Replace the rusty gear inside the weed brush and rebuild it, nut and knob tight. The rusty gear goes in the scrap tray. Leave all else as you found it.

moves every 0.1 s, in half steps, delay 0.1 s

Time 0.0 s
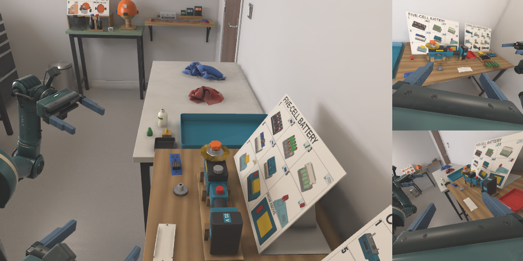C531 R465605337527526593594512469110e458652244 L431605435589526462461500408110e363663458

hold
R500496500 L500496500
R500488500e500488500 L500488500e500488500
R500476500e499476499 L500476500e501476499
R500466500e499466499 L500466500e500466497
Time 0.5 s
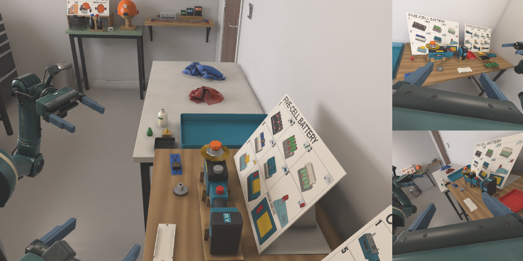C531 R465602337527526593594512469110e458649244 L431602435589526462461500408110e363660458

R500456500e501456501 L500456500e499456501
R500446500e507448504 L500446500e500446506
R500448500e506448503 L500448500e500448506
R500456500e503456500 L500456500e500456503
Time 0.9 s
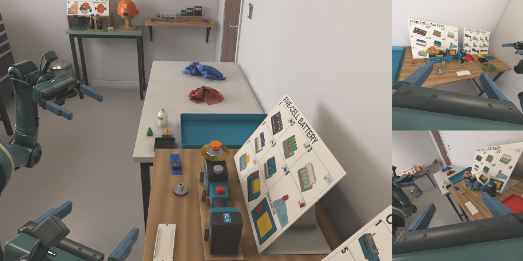C531 R465591337527526593594512469110e459639244 L431591435589526462461500408110e363649459

R500462500e499462499 L500462500e500462500
R500462500e500462500 L500460500e501462499
R500458500e500460500 L500460500e500460500
R500460500e500460500 L500462500e499462499
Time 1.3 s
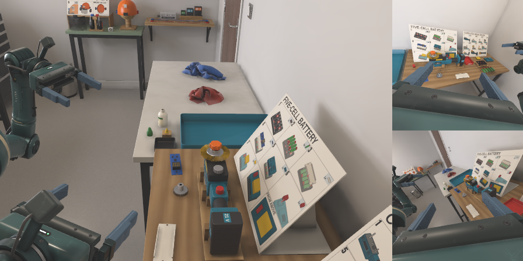C531 R465583337527526593594512469110e459630244 L431582435589526462461500408110e363641459

R500460500e500460500 L500460500e500460500
R500462500e499462499 L500462500e501462499
R500462500e499462499 L500462500e500462500
R500462500e500462500 L500462500e500462500
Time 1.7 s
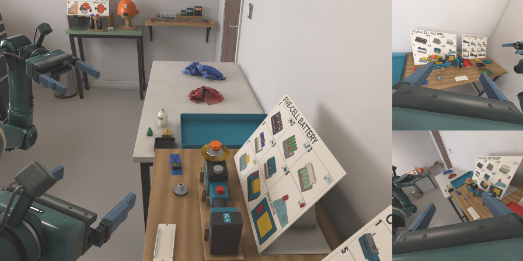C531 R465574337527526593594512469110e459622244 L431574435589526462461500408110e363632459

R500462500e500462500 L500460500e500460500
R500460500e500462500 L500460500e500460500
R500460500e500460500 L500460500e500460500
R500460500e500460500 L500462500e499462499
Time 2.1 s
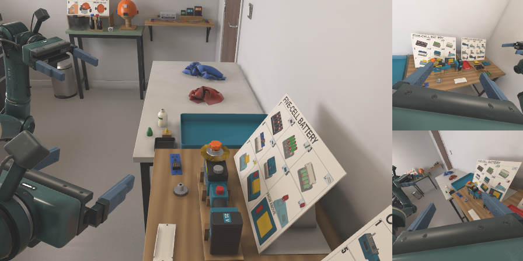C531 R465566337527526593594512469110e459613244 L431565435589526462461500408110e363624459

R500464500e497464500 L500464500e500464497
R500472500e491472497 L500472500e500472492
R500484500e493482496 L500482500e500484492
hold
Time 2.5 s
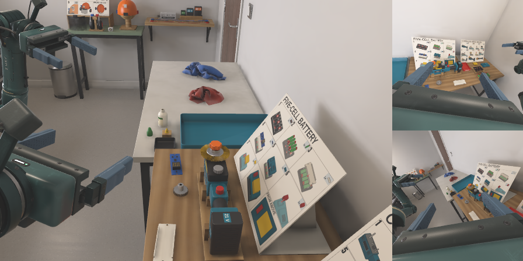C531 R465560337527526593594512469110e458607244 L431559435589526462461500408110e362618458

L500500500
hold
hold
hold
B501502499
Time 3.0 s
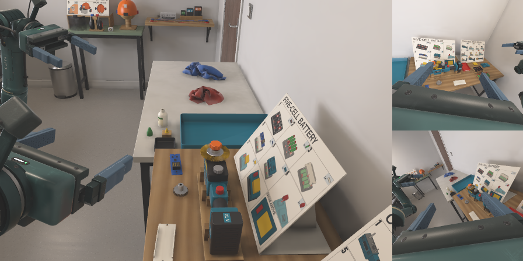C531 R465560337527526593594512469110e458607244 L431559435589526462461500408110e362618458

B503506498
B506511495
B509516493
B511521491
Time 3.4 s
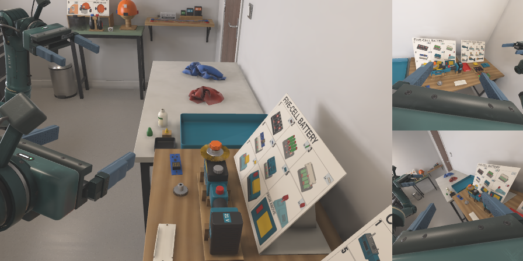C531 R466560340528526592594512468110e458607247 L433559439588526461460500409110e365618463

B513525490
B515528488
B517531487
B518534486
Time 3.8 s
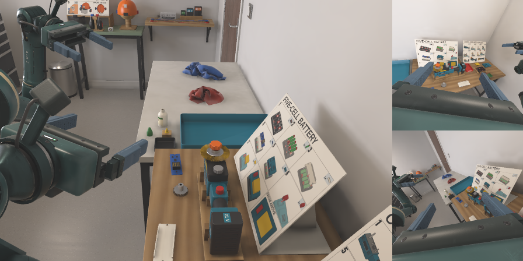C531 R470560350532526591593512465110e459607257 L441559450587526458456500410110e373618476

B519536485
B519537484
B520537484
B520536485
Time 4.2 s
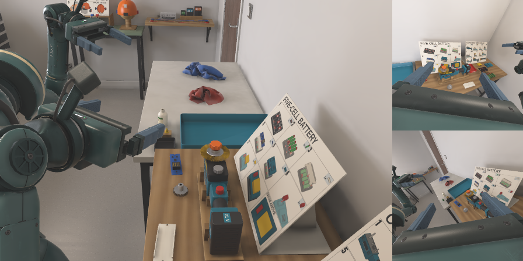C531 R476560363536526590591512460110e460607271 L451559464585526454452500412110e385618493

B519535485
B518534485
B517532486
B515529488
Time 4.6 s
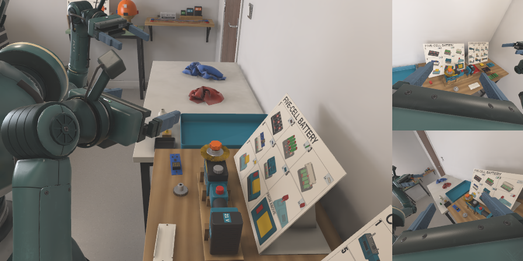C531 R481560374540526588589512456110e461607283 L461559476583526450448500414110e397618509

B513525490
B511521491
B509517493
B507512495
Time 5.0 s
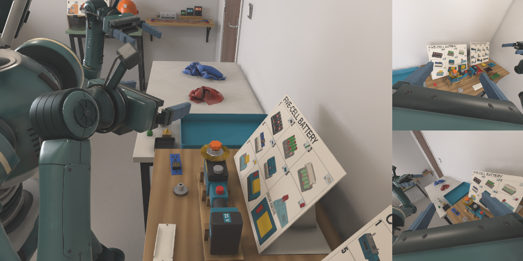C531 R485560382542526587588512454110e463607291 L468559484581526448446500416110e404618518

B504507497
hold
hold
hold
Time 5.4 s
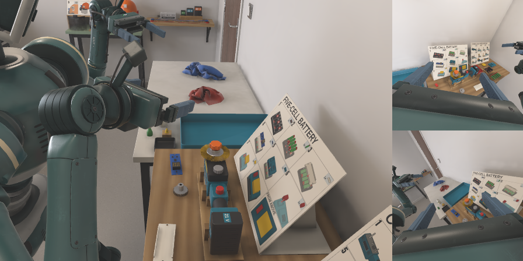C531 R486560383543526587588512453110e463607292 L469559486581526448446500416110e406618520

hold
hold
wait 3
L503502500500502500500
L507502498503504500500
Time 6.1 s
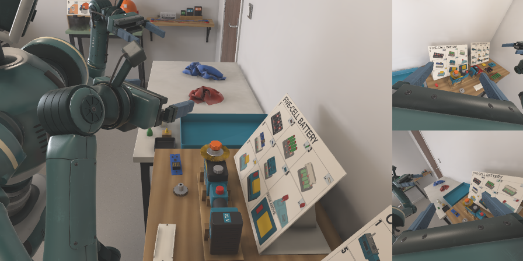C531 R486560383543526587588512453110e463607292 L469560486581526447445500416110e406618520

L510504498504506499500e513502498
L513506496506508497500e518506495
L518510495506510497500e518506495
L523512494508512497500e521504495
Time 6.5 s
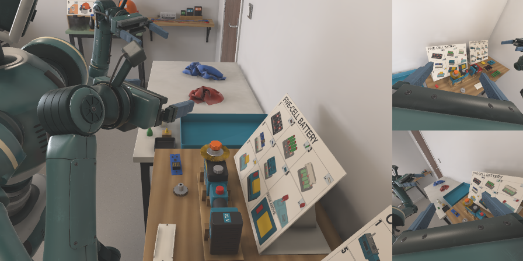C531 R486560383543526587588512453110e463607292 L472561485578527444440504420110e409618519

L527512490510514496500e527504495
L529514487511516494500e531504494
L532516481514520494500e534504494
L535518478515522493500e535500492
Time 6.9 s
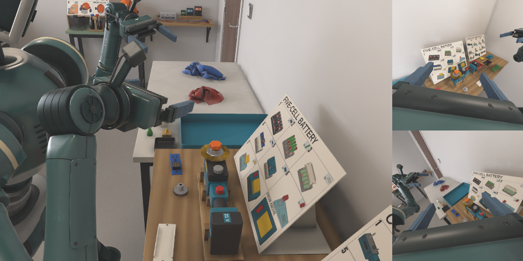C531 R486560383543526587588512453110e463607292 L479564482571530437431513429110e415619518

L539520474517524491500e539500491
L542522468518526490500e544500489
L542524463521528490500e547496489
L542524457522530488500e548492488
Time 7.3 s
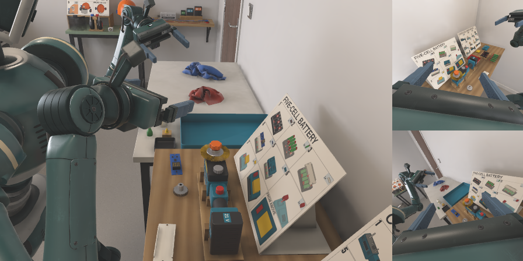C531 R486560383543526587588512453110e463607292 L488569475560535428420527446110e424619516

L542526451524532487500e548490488
L543528447527534487500e552488486
L542530443528536485500e555484484
L540532439528538485500e555480484
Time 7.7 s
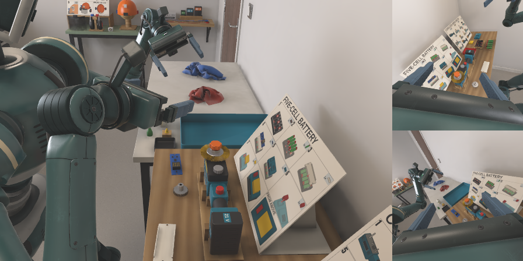C531 R486560383543526587588512453110e463607292 L497575464545545423413543475110e436616513

L537534436529538484500e552478484
L533536437531540483500e551474485
L529538439534542483500e549470484
L526540442534542483500e549464484
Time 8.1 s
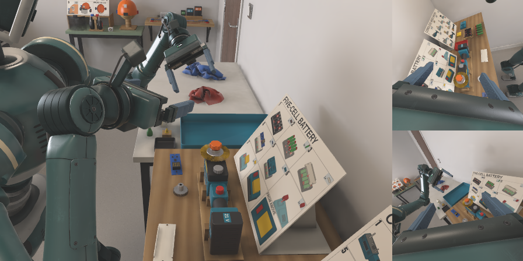C531 R486560383543526587588512453110e463607292 L504583450527559424417555513110e447610510

L523542444534540483500e545466482
L520544450535540484500e542464482
L519544457535542484500e541456484
L518544464537540485500e538456484
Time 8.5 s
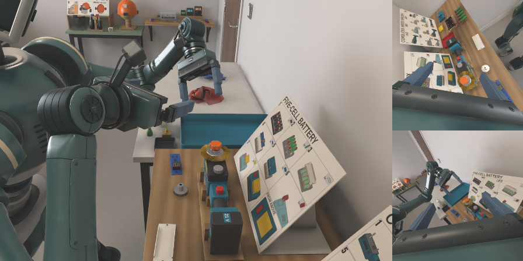C531 R486560383543526587588512453110e463607292 L509593439512575435435555552110e457602506

L517544474537538485500e534458483
L514542483535538487500e529456484
L514540491535536490500e525452488
L516538498534532491500e522454488
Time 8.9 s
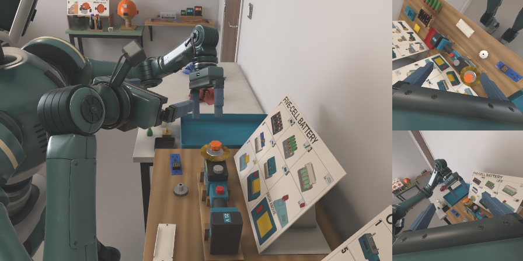C531 R486560383543526587588512453110e463607292 L512602435504590456459542581110e464592503

L514534505532530492500e521462484
L513528510531528494500e518464484
L513524515527526495500e515464487
L513522518525524497500e511464491
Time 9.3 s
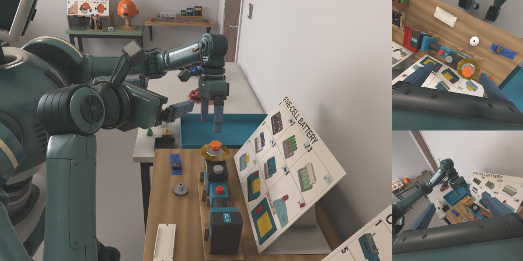C531 R486560383543526587588512453110e463607292 L515609437501597477479523595110e467584500

L513518521524520498500e508464494
L513512521521516498500e507470493
L512510520518514498500e507476493
L509508517516512498500e501482493
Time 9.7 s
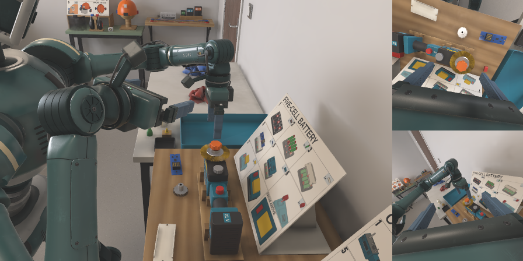C531 R486559383543526587588512453110e464607293 L518612441500600493493507599110e469577498

L506506514513510498500e504488496
L504504510508506500500e501490496
L502504507506502500500e501494499
hold
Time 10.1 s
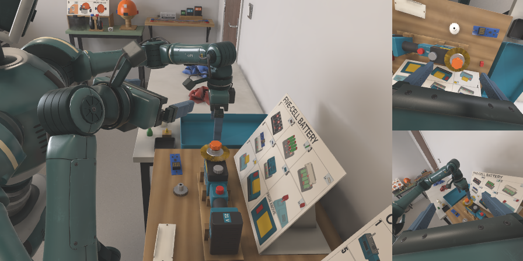C531 R486560383543526587588512453110e463607292 L519613444500600500498500600110e470575497

hold
hold
L503526500500538500460
L506552500499576501460
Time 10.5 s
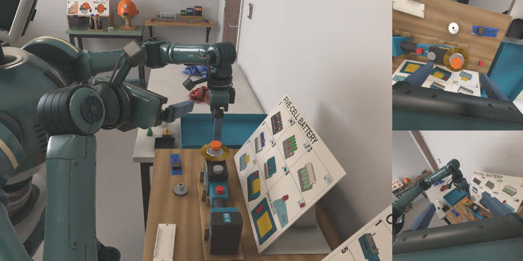C531 R486560383543526587588512453110e463607292 L519615444500600500509500600107e470576497

L507562498499590501460
L508558500499584499460
L503546500499554499467
L500532500500520500460
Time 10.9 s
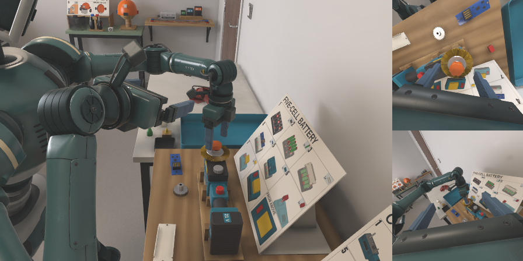C531 R486560383543526587588512453110e463607292 L520627444500600499560501580071e469581498

L500516500500502500460
L500506500500498500460
L500500500500500500460
L499500499500500500460
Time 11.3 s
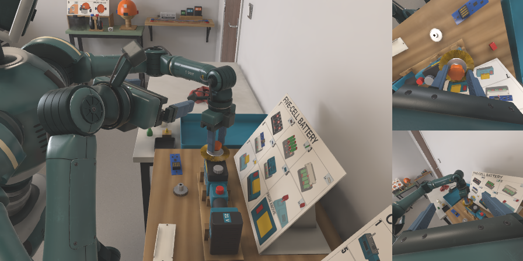C531 R486560383543526587588512453110e463607292 L520630444500600499562501579035e469582498

L501500501501498499465
hold
L501500501500500500500
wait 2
L501500501500450500500
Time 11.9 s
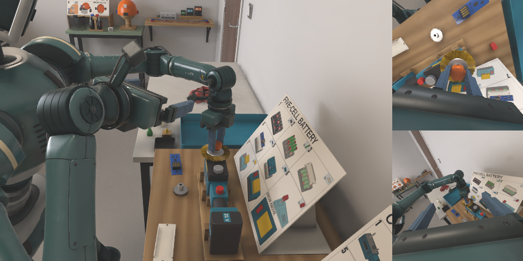C531 R486560383543526587588512453110e463607292 L520630444500600499561501579034e469582498

L501500501500400500500
L501500501500380500500
L501500501500380500500
L501500501500378500500
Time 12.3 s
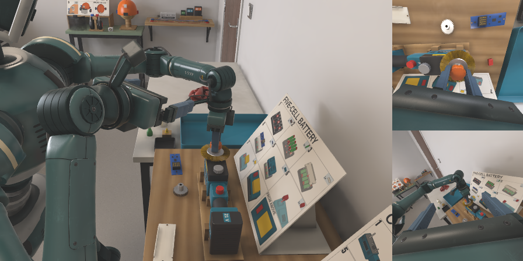C531 R486560383543526587588512453110e463607292 L520629443500600499498501600034e469583498

L501500501500378500500
L501500501500378500500
L501500501499378501500
L501500501499378501500
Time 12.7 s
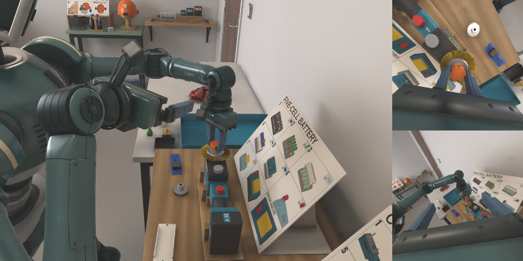C531 R486560383543526587588512453110e463607292 L520629443500600500421500561034e469585497

L501500501500378500500
L501500501500378500500
L501500501499380501500
L501500501499380501500
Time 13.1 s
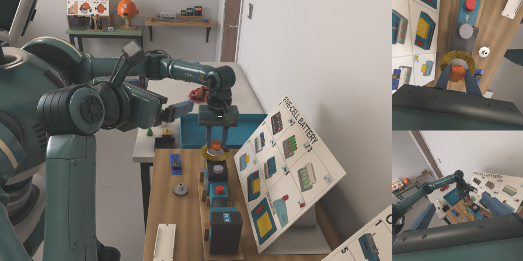C531 R486560383543526587588512453110e463607292 L520629443501600500403500476034e469586497

L501500501499380501500
L501500501499380501500
L501498501499378501500
L501498501499378501500
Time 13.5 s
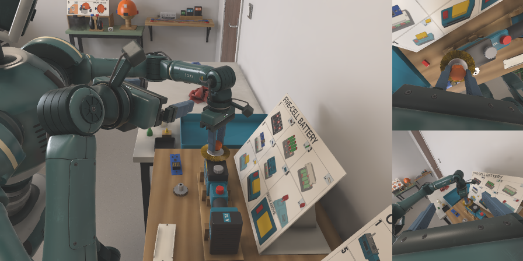C531 R486560383543526587588512453110e463607292 L520629443500600500457500409034e469588496

L501498501497380500500
L501498501497380500500
L501498501497380500500
L501498501499380499500
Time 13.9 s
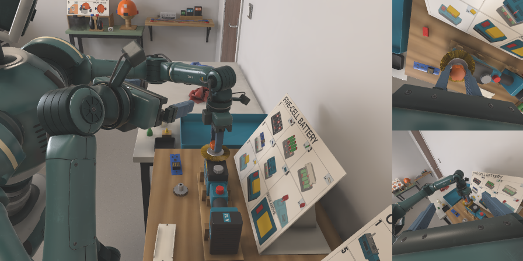C531 R486560383543526587588512453110e463607292 L520629444500600500544500410034e469589496

L501498501499380499500e499486507
L501498501499378499500
L501498501499378499500
L501498501500380500500
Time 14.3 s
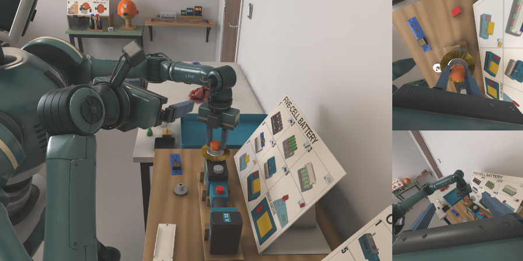C531 R486560383543526587588512453110e463607292 L520629444499600500598501478034e469588496

L501498501500388500500
L501498501500430500500
L501498501500474500500
hold
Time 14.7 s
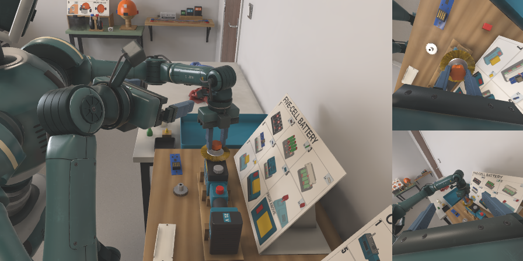C531 R486560383543526587588512453110e463607292 L520629444499600499591501541034e469590496

hold
L501498501501500499511
hold
L500500500500502500500
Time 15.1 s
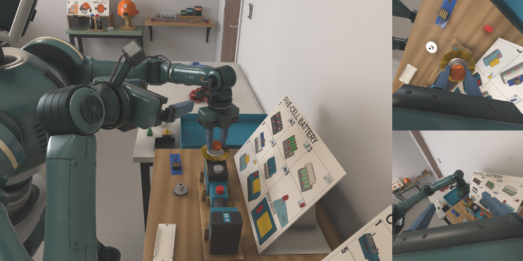C531 R486560383543526587588512453110e463607292 L520629444500600500591500542043e469590496

hold
L501500499500510500500
L501500499500550500500
L499500499500594500500
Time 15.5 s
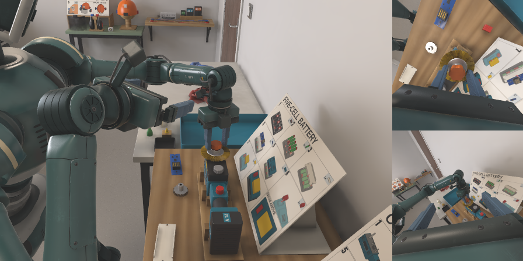C531 R486560383543526587588512453110e463607292 L520629444500600500594500535045e469589496

L500500500500614500500
L500500500500618500500
L500500500500620500500
L500500500500620500500
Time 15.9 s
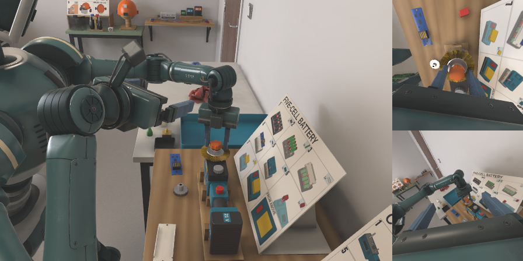C531 R486560383543526587588512453110e463607292 L520629444500600500589500454045e469588496

L500500500500620500500
L500500500499620499500
L500500500499620499500
L499500501500620500500
